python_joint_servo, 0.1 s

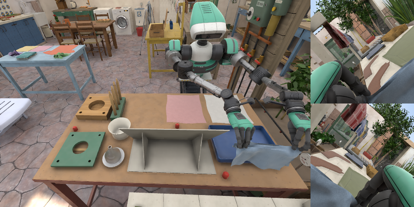R joints 103 -8 -87 26 -145 35 -125, 841 40 173, 55 4 -84, 83 9 55, 0, tips 15 33 124, 19 46 124, 5 45 124, -12 47 121, -27 80 109. L joints 86 27 -47 52 50 -36 4, 844 235 173, 53 -9 -84, -82 16 -54, 0, tips 11 -43 124, 21 -52 126, 4 -63 124, -12 -51 122, -28 -54 109. Torso joints 163. Base. Camera 1206 -295 696, -77 -5 -63, -3 100 -3
right.servo_j([1.802, -0.141, -1.511, 0.453, -2.524, 0.613, -2.179])
right.gripper.move(0.000)
right.move_thumb(0.015, 0.033, 0.124)
right.move_index(0.019, 0.046, 0.124)
right.move_middle(0.005, 0.045, 0.124)
right.move_ring(-0.012, 0.047, 0.121)
right.move_little(-0.027, 0.080, 0.109)
left.servo_j([1.496, 0.477, -0.816, 0.905, 0.874, -0.625, 0.073])
left.gripper.move(0.000)
left.move_thumb(0.011, -0.043, 0.124)
left.move_index(0.021, -0.052, 0.126)
left.move_middle(0.004, -0.063, 0.124)
left.move_ring(-0.012, -0.051, 0.122)
left.move_little(-0.028, -0.054, 0.109)
torso.move(0.163)
base.move(0.000, 0.000, 0.000)

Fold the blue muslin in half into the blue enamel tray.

right.servo_j([1.797, -0.120, -1.520, 0.493, -2.542, 0.625, -2.150])
right.move_thumb(0.017, 0.046, 0.120)
right.move_index(0.019, 0.038, 0.121)
right.move_middle(0.004, 0.041, 0.123)
right.move_little(-0.027, 0.079, 0.109)
left.servo_j([1.484, 0.484, -0.816, 0.922, 0.865, -0.623, 0.085])
left.move_thumb(0.017, -0.060, 0.118)
left.move_index(0.020, -0.039, 0.121)
left.move_middle(0.005, -0.062, 0.124)
left.move_ring(-0.012, -0.052, 0.122)
